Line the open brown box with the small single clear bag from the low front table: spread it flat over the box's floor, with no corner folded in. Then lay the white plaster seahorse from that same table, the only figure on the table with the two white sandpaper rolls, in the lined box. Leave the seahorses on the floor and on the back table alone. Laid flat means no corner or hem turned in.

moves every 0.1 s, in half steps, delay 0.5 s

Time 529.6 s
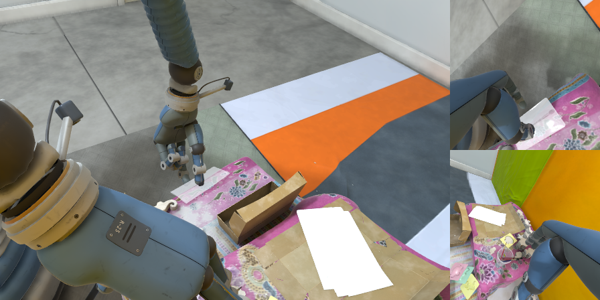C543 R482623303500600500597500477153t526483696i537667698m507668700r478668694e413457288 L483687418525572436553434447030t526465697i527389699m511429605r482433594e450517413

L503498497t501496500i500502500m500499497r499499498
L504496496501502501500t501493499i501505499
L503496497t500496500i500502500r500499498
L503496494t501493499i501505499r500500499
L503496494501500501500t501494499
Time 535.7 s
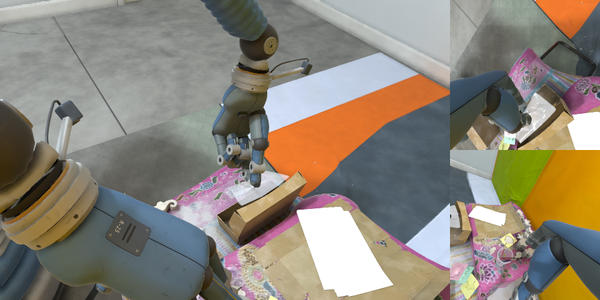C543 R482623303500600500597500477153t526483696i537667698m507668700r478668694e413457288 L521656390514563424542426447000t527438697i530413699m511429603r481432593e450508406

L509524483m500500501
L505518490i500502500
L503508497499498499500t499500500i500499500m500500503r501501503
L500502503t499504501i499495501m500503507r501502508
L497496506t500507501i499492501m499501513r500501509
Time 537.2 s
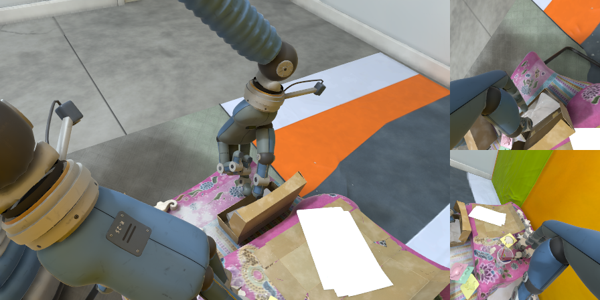C543 R482623303500600500597500477153t526483696i537667698m507668700r478668694e413457288 L521663390508574433549439438012t526452698i529399700m511430620r482435607e447524404

hold
L497498503
hold
hold
hold
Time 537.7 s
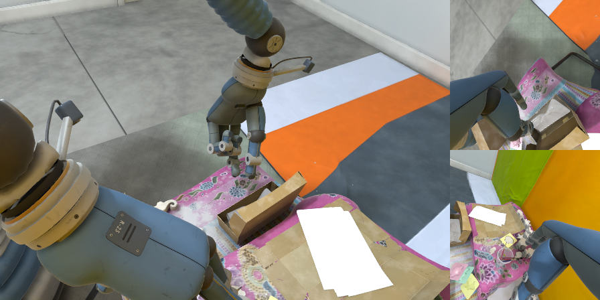C543 R482623303500600500597500477153t526483696i537667698m507668700r478668694e413457288 L515654398508574434549439438020t526458698i528393700m511430620r482435607e449507400

L499500501505504493500t500498500i500502500r500500499
L499500499509508486500t501495499i501505499m500500496r500500497
L497498494514514477500t500499500i500501500m500500499r500501500
L496500493520518471500t500497499i500503499m500500498r500500498
L495498494524520467500t500502500i499499500m500500502r500500501
L492498494526520466500t500498500i500503500m500500499r500500499e472454431
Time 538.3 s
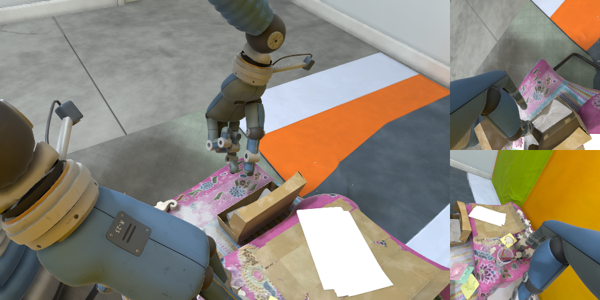C543 R482623303500600500597500477153t526483696i537667698m507668700r478668694e413457288 L514653399507575434550440437020t526458698i528393700m511430620r482435607e448506399

Re501504501 L493498493526520466500t500498500i500503500m500501495r500500495e476454446
L493498493526522466500t500497500r500500495e478456458
L493500493526522466500t500501500i500499500m500500504r500500503e474470453
L492500491526522466500t500501501i500497501m500500504
L493502493524522467500m500500504
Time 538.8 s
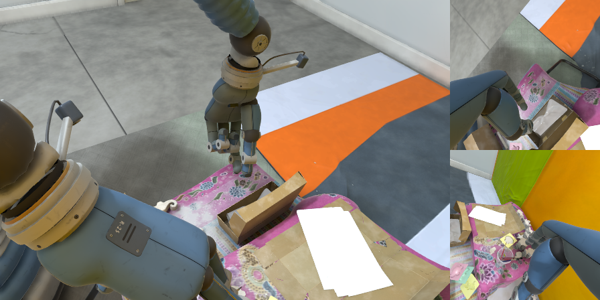C543 R482623303500600500597500477153t526483696i537667698m507668700r478668694e413457288 L514653398513579440533440427015t527454697i528397699m511430618r482435605e445499389

L496502493524524470500m500499502
L497502494525526474500
L499504490524528478500
L501504489523532484500
L503506489525534488500
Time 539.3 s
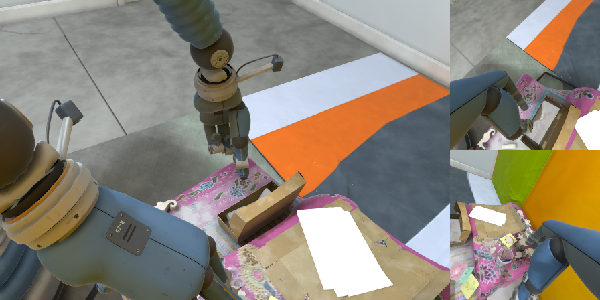C543 R482623303500600500597500477153t526483696i537667698m507668700r478668694e413457288 L514653397525584452506449414014t527454697i529397700m511431618r482435605e441490380

Re501502501 L506506489526536493500e476528465
L508506488527538494500e485524478
L508508490526538496500e492518488
L506508489527540497500e496514493
L506508489526540498500e496512496
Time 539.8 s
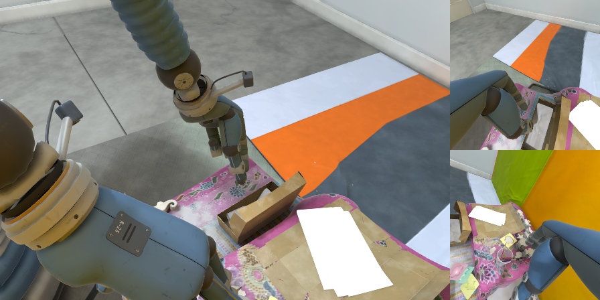C543 R482623303500600500597500477153t526483696i537667698m507668700r478668694e413457288 L514654396532586461480466408015t527454698i529396700m511430620r482435606e436491372

L506506486524538497500e503512503
L506506486524538497500e503512503
L508508485524538497500e507510510
L509520483520530498500e507522510
L514532479514522498500e510532517
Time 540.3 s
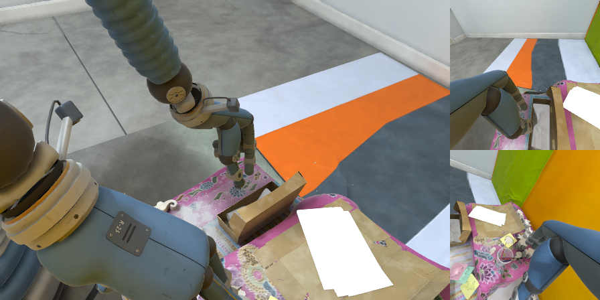C543 R482623303500600500597500477153t526483696i537667698m507668700r478668694e413457288 L516655394526592470454484413015t527454698i529396700m511430620r482435606e434495368

L517550477e516550526
L521558473e522556539
L521560473e525554548
L518556475e524552551
L515544484e519544542
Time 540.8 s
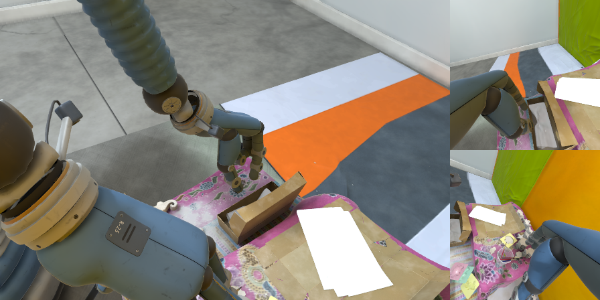C543 R482623303500600500597500477153t526483696i537667698m507668700r478668694e413457288 L517657391520596481431500427015t527454698i529396700m511430620r482435606e434497369

L507536493t500502500i499498500e517534539
L504528499e514528533
L501526504t500503500i499497500e514524533
L501524504e513524532
L501524507t500503500i500497500e511524530
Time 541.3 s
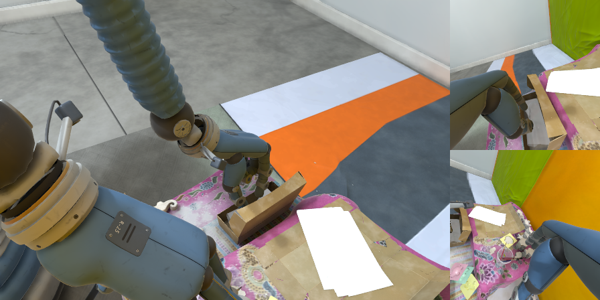C543 R482623303500600500597500477153t526483696i537667698m507668700r478668694e413457288 L521668385519597484428503431015t527454698i529396700m511430620r482435606e438508376

L503522506e507524523
L503520506t500502500i499497500e505524517
L503516506t500502500i499496500
L501514504t500502500i499496499
hold
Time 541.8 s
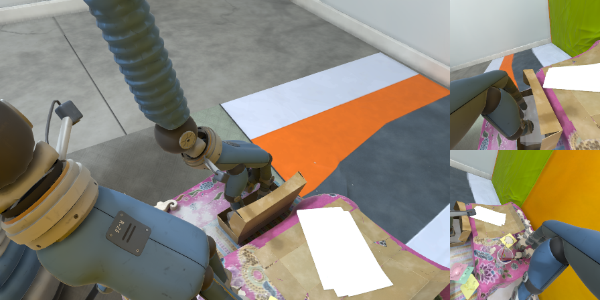C543 R482623303500600500597500477153t526483696i537667698m507668700r478668694e413457288 L523674385520597484428503431019t526457698i528394700m511430620r482435606e441513382

hold
Li500500501
Lt501497499m500500499
Lt500493499i500504499m500501495r500500496
Li500504499m500501495r500500495
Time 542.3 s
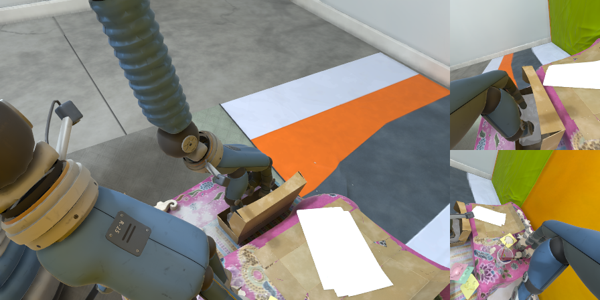C543 R482623303500600500597500477153t526483696i537667698m507668700r478668694e413457288 L523678386520597483428503431024t526460698i527390700m511430620r482435606e442517386

Lt500497500i500502499m500501495r500500495
L499490501i500499500m500500495r500500495
L497472503t500501500r500499497
L495448507m500499499r500499500e513444505
L488430511t500506501i499498501m500502506r500501508e522420521
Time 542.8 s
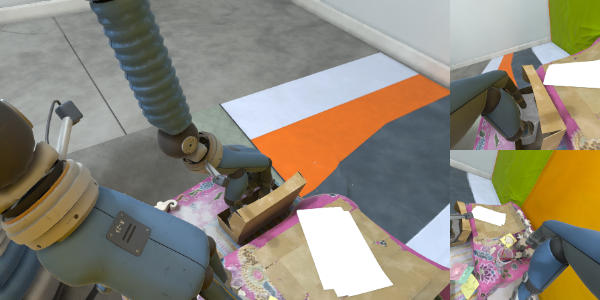C543 R482623303500600500597500477153t526483696i537667698m507668700r478668694e413457288 L523678386520597483428503431021t527458697i528390700m511430618r482435605e442518386

L469424520r500501508e522406524
L442430531m499501505
L429446535i500501500m499499503
L432462532m500498502
L452478525m500498502
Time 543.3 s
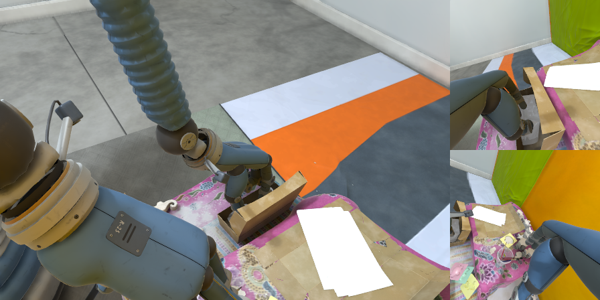C543 R482623303500600500597500477153t526483696i537667698m507668700r478668694e413457288 L523675386520596483428503431018t526455697i528391699m511430611r482434599e442514386

hold
hold
hold
hold
hold
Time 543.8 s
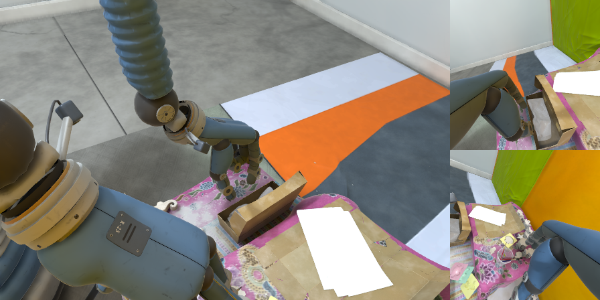C543 R482623303500600500597500477153t526483696i537667698m507668700r478668694e413457289 L513661391521596483428504431024t526460698i527389700m511431618r482435606e445496389

hold
L500502500
L517508492499504499500t500509500i499492500
L535518482496506498500t500511500i499490500
L554528473496508498500
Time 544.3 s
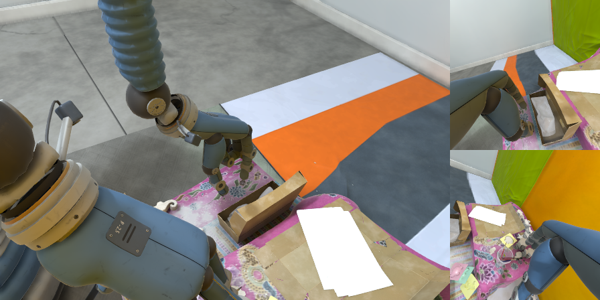C543 R482623303500600500597500477153t526483696i537667698m507668700r478668694e413457288 L510660393520597483428503431025t526461698i527389700m511430619r482435607e446494390

L561536466493508498500
L550544471
L534552480
L516554488
L509552492t500501500i500499500
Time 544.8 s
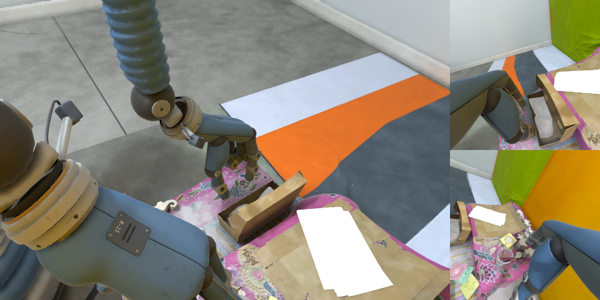C543 R482623303500600500597500477153t526483696i537667698m507668700r478668694e413457288 L513661391520596482427502432038t526469698i527381700m511430620r482435607e446496391

L505544493500498497500
L503536494t500502500i500499500
L500528494500496497500
L500524494499494499500i500499500
L499520496499492499500
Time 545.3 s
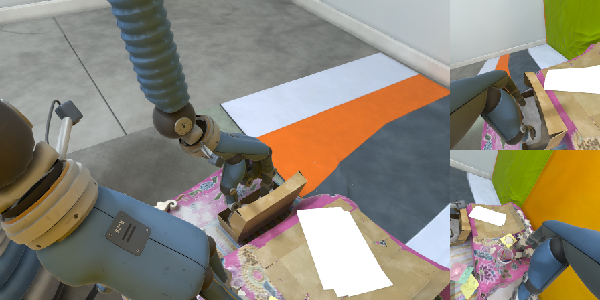C543 R482623303500600500597500477153t526483696i537667698m507668700r478668694e413457288 L522671386519596479424500434040t526471698i527379700m511430620r482435607e446507392

L502518496499492499500t500501500i500498500
L500512494501492499500t500502500
L499508493500490500500
L496506490500490500500t501503500i500498500
L496506490500490500500
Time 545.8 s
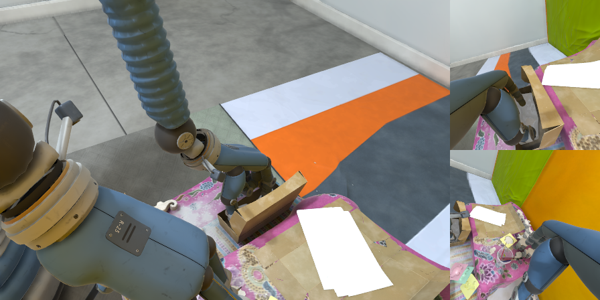C543 R482623303500600500597500477153t526483696i537667698m507668700r478668694e413457288 L523678384520596479426501432043t526473698i527378700m511430620r482435607e444516391

L496506490501492499500t501505500i499497500
L498506491501492499500t501505500
Lt501505500
hold
Li500499499
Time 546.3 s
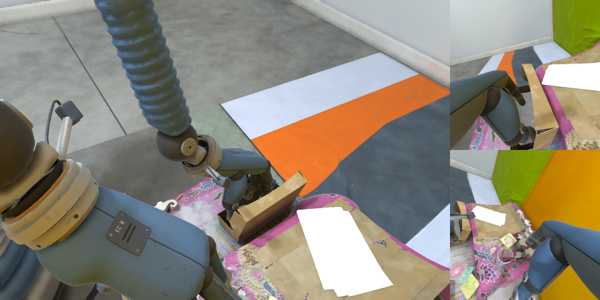C543 R482623303500600500597500477153t526483696i537667698m507668700r478668694e413457288 L523679383521596480431500428045t526474698i527375700m511430620r482435607e443518390

hold
hold
Lt499503500
L496496501t499495500i500508500
L496482504i500511500
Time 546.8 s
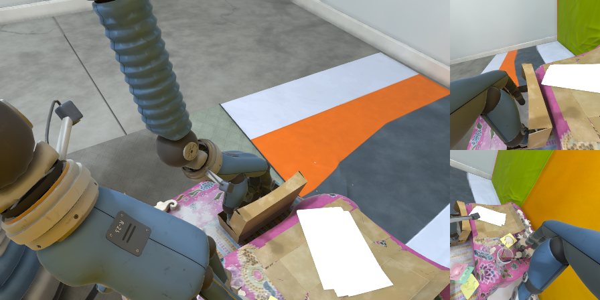C543 R482623303500600500597500477153t526483696i537667698m507668700r478668694e413457288 L523679382522596481434501425050t527478698i526373700m511430620r482435607e443519389

L494462508t499495500i500505500
L491442517t500496500i500504500e506434489
L479434524500504500500t500496500
L463434536500510500500t500495500
L448442547500516500500i500503500m500500499r500500499
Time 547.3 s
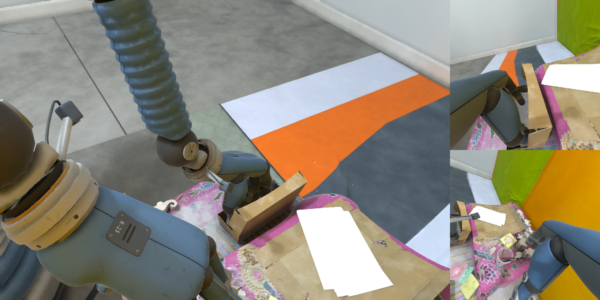C543 R482623303500600500597500477153t526483696i537667698m507668700r478668694e413457288 L523679382522596481434501425046t527476698i526377699m511430620r482435607e443519389

L435452554500522503500i500501500m500499500r500500501
L435462551500522503500m500500501r500500501
L444472540500518503500m500500501r500500501
L461484525499514501500
L478494515r500500499
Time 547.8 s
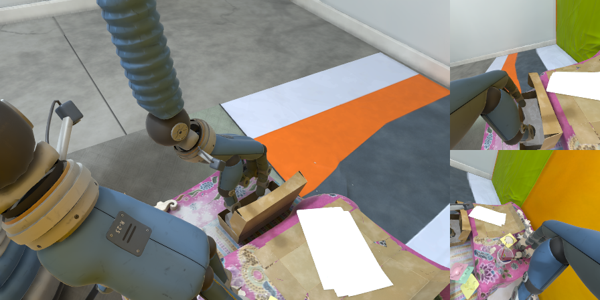C543 R482623303500600500597500477153t526483696i537667698m507668700r478668694e413457289 L519667386523595481432502427036t526469698i527382699m511430619r482435607e444506387

hold
hold
hold
L499500501
hold
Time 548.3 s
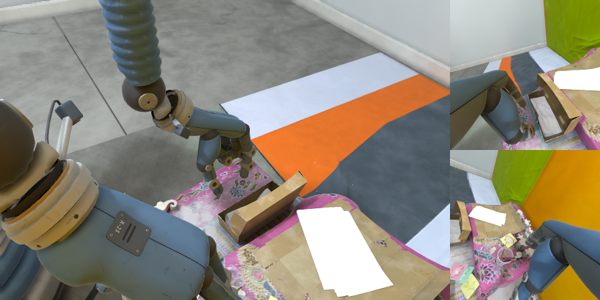C543 R482623303500600500597500477153t526483696i537667698m507668700r478668694e413457288 L508659394520596478422502437034t526467698i527383699m511430620r482435607e447494394

hold
L489502499500492503500t500494500i500507500
L477502499500484503500i501510500
L463502495500474503500t500495500i500504500
L454502494503466503500t500496500i500504500
L445504490503460503500t500496500e482500457
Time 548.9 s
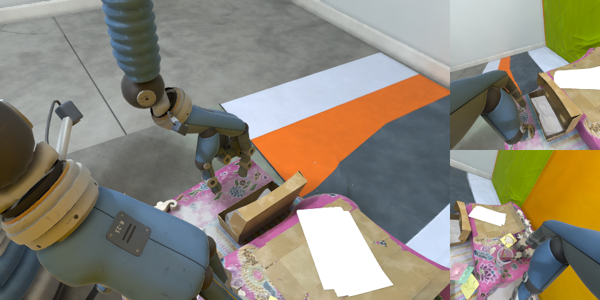C543 R482623303500600500597500477153t526483696i537667698m507668700r478668694e413457288 L508659394520596478422501437034t526467698i527383699m511430620r482435606e448493396

L441504489504458504500t500501500i500501500e491502478
L437504490504458504500t500497499i500504499m500500497r500500498e495502488
L438504491503458506500t501500500i500501500m500499500r500500501
L438504491503456506500t500496500i500503500m500500498r500500498
L441504492503456506500t500496500i500503500m500501495r500500495
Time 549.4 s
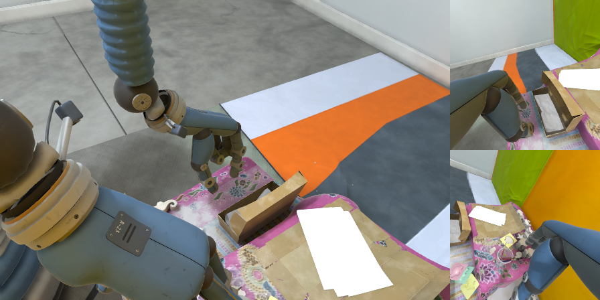C543 R482623303500600500597500477153t526483696i537667698m507668700r478668694e413457288 L503659394521596480430500428024t526461698i527390700m511430620r482435606e446492391

L440504490503456506500m500501495r500500495
L440506490501458507500t500502501i500498501m500500504r500500503
L440506490501458507500m500500504
L441504492500458506500m500500504
L441504492501458504500m499499502
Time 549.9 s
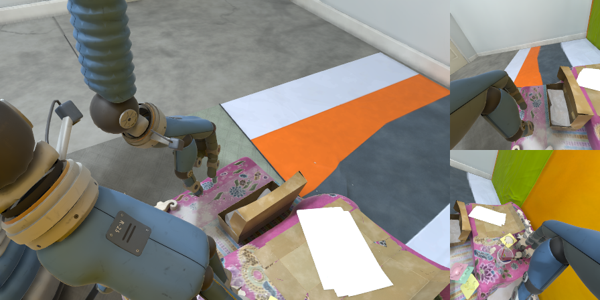C543 R482623303500600500597500477153t526483696i537667698m507668700r478668694e413457289 L491659392523597489456501410020t527458697i528393700m511430618r482435606e444493386

L442506490501458504500
L447518489501464504500
L451532488501474504500
L461544487500486503500
L471544489
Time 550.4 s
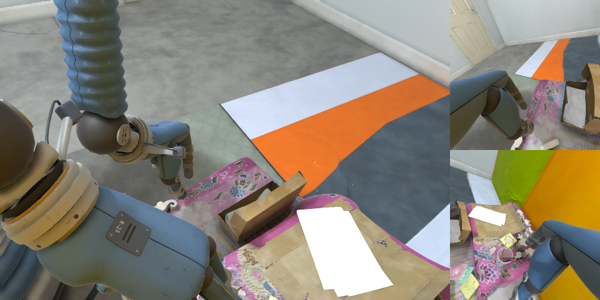C543 R482623303500600500597500477153t526483696i537667698m507668700r478668694e413457289 L479660390522598498486501401019t526458698i528393700m511431618r482435606e444495386

L483532494499498501500
L493518498
hold
hold
hold
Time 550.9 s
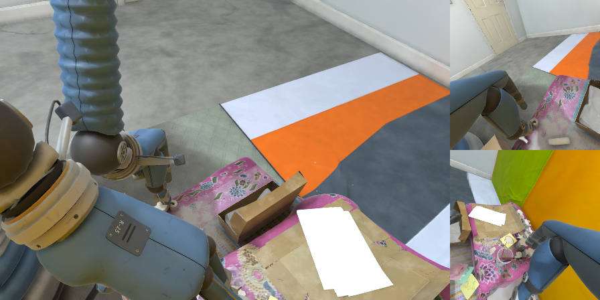C543 R482623303500600500597500477153t526483696i537667698m507668700r478668694e413457289 L468664388519598504509503400020t526458698i528392700m510430620r482435606e444502386

L500522500
L500540500500502500500e491536490
L499552501e489548491
L497548500
L499542499499502499500
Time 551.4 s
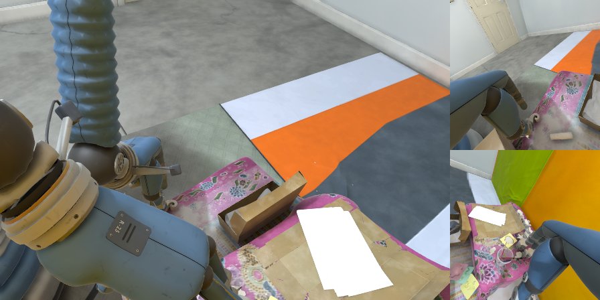C543 R482623303500600500597500477153t526483696i537667698m507668700r478668694e413457289 L466668387519598504510502401020t526458698i528392700m510430620r482435606e443506386

L499536499t500498499i500503499
L497524500499508499500t500494499i501506499m500500498r500500499
L496512501499514499500t500496500i501505500m499500500r500500501
L493504501500520500500t500498500i500502500m499500500r500501500
L493502501500520500500t500494499i501506499m500500497r500500497e501494501
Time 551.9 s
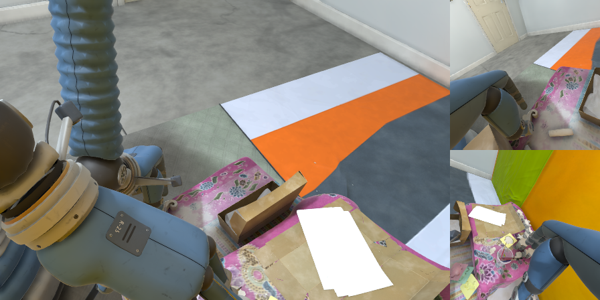C543 R482623303500600500597500477153t526483696i537667698m507668700r478668694e413457289 L466675387518598504509503400020t526458698i528392700m510430620r482435606e442512385

L494502500500514500500t500489497i501511497m500501495r500500495
Lt500489497i502511497m500501495r500500495
L499502501t501493499i501506499m500500495r500500495
Li501507498m500500495r500500495
Lt502495499i500505499m501500495r500499495
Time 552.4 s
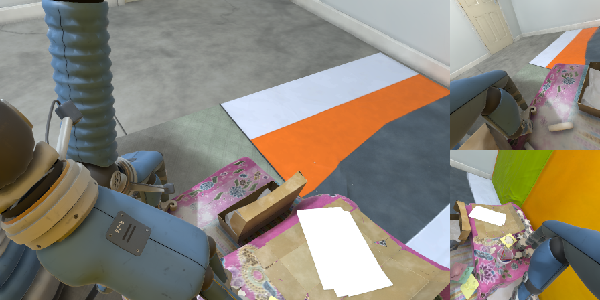C543 R482623303500600500597500477153t526483696i537667698m507668700r478668694e413457289 L465679387519598502501502400013t527453698i529398700m510430619r482436606e441515383

Lt501498499i499502499m501500495r500499496
Lm501500495r500499496
Lm500499496r500499497
Lt501496500i500504500m500499497r500498498
Lm500498498r500498498
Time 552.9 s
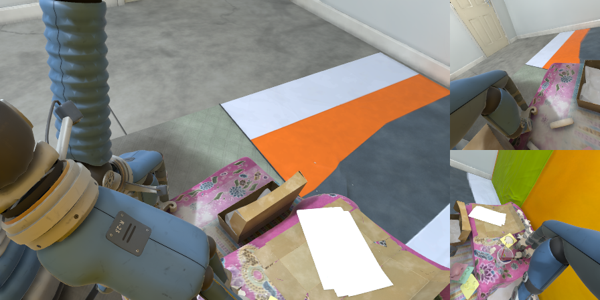C543 R482623303500600500597500477153t526483696i537667698m507668700r478668694e413457289 L465679387519598501497502400008t526450697i530401699m510431610r482435597e441515384

hold
Lt501495499i500505498m500499499
L500492500t502493498i501507498r500499499
L501470501t501492498i501507498m500500499
L507442505t501491498i501508498
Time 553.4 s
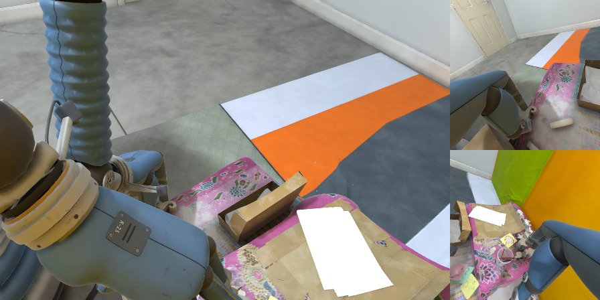C543 R482623303500600500597500477153t526483696i537667698m507668700r478668694e413457288 L465679387519598502497502400009t527450697i529400700m511430603r482433592e441515384

L511420506500502500500i501509498
L524416508500504500500t501490498i501510498
L542424511501508499500t502489497i502512497
L567444515500514497500
L594468517500520497500t502488497
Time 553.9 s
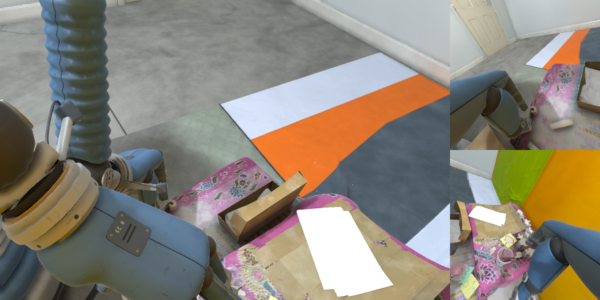C543 R482623303500600500597500477153t526483696i537667698m507668700r478668694e413457288 L465676387520598501497502400009t527450697i529401700m511428602r482431590e441514384

L614486521500524494500e509484522
L625494522499528493500
L628496522498530491500
L629496523498530491500
L629496523496530490500
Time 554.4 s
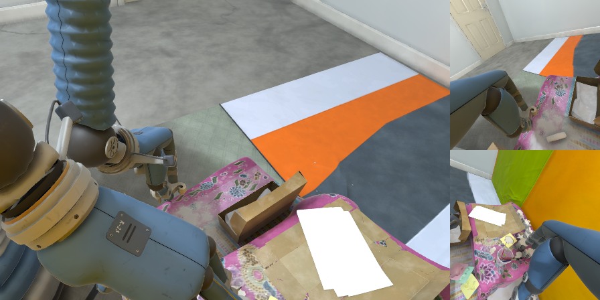C543 R482623303500600500597500477153t526483696i537667698m507668700r478668694e413457288 L473661389521598500491502400008t527449697i529401700m511428602r482431590e444498386

L628498522498528489500
L622502516499526490500
L613508505499520493500
L595512495497512494500
L574516489
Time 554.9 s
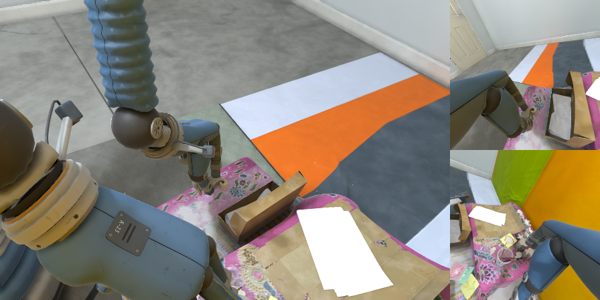C543 R482623303500600500597500477153t526483696i537667698m507668700r478668694e413457289 L499660393524597495471502404008t527449697i529401700m511428602r482431590e446497392

L549514488
L526510493
hold
hold
Lt502492499i501509498m500499499
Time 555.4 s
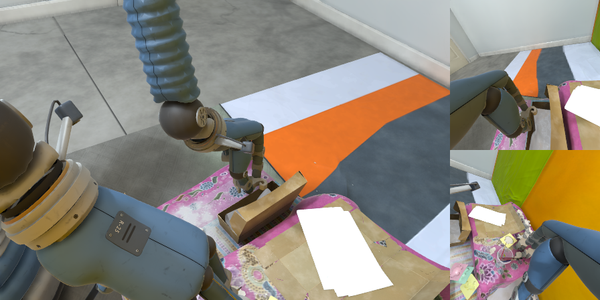C543 R482623303500600500597500477153t526483696i537667698m507668700r478668694e413457288 L523661394525596490457502410008t527449697i529401700m511428602r482431590e448502398

Lt501495499i500505498
Li500505499m500500501
hold
L503508494501498499500r500500501
L510524488500492497500
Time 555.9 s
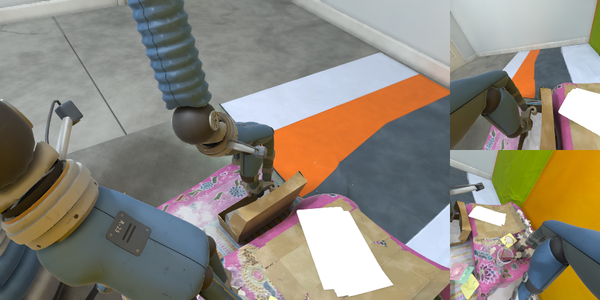C543 R482623303500600500597500477153t526483696i537667698m507668700r478668694e413457288 L528662393527596489457502410008t527449697i529401700m511428601r482431590e448507399

L516538482499488499500
L519546483499486499500i501507498
L516546485499490499500t501493499i501509498r500500499
L510544491t501492498i501510497
L503542494t502490498i502510497m500500499
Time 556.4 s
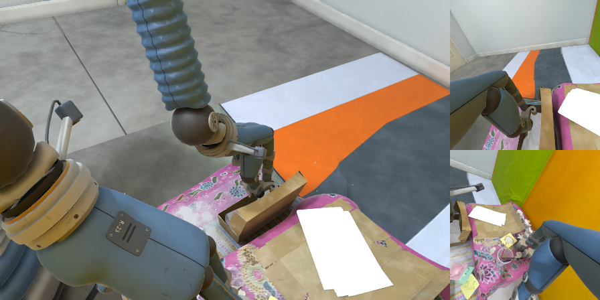C543 R482623303500600500597500477153t526483696i537667698m507668700r478668694e413457288 L528663393528596490458502409009t527449698i529400700m511428602r482431591e448507399

L501536499t502489497i502511497
L500530500500500497500t502487497i502512497
L500526500
L499520501
L499514501499500499500t501487497
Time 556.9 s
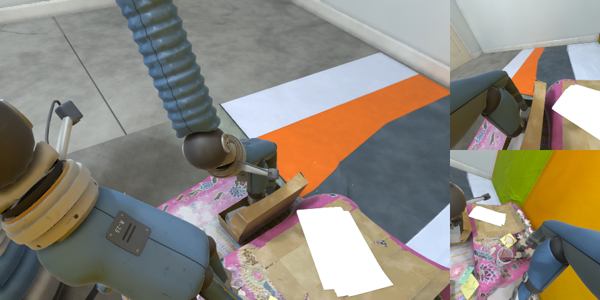C543 R482623303500600500597500477153t526483696i537667698m507668700r478668694e413457289 L532672389528596492465502406009t527450698i529401700m511428602r482431590e446521398

hold
hold
Lt500489497i501512497
Lt501493498i501508498
Lt501495499i501507499
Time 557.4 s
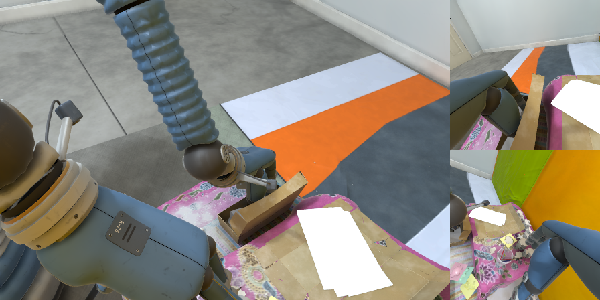C543 R482623303500600500597500477153t526483696i537667698m507668700r478668694e413457288 L532677389529596492465503406008t527449698i529401700m511428601r482431590e443530398

Lt501497499i501504499m500500503r500501503
Lt500502500i500499499m500500507r500503509
Lt500505500i499496499m500504513r500502510
Lt500505500i499495500m500501509r500501509
Lt500504500r500501508
Lm499500504
